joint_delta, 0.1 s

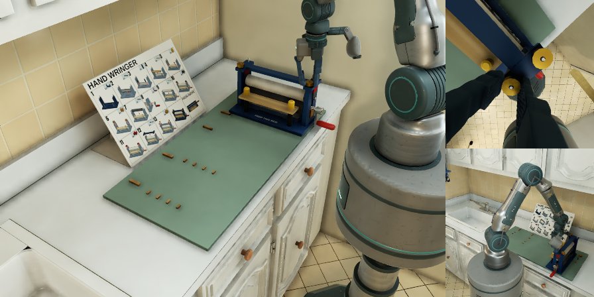R joints 53 23 125 -5 34 -147, 277 -345 198, -5 -1 -100, -99 -15 6, 24. Torso joints 330. Base. Camera 290 936 852, 18 -78 -60, -98 -22 -2

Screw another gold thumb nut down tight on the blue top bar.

R499502498513510709490 B500500500
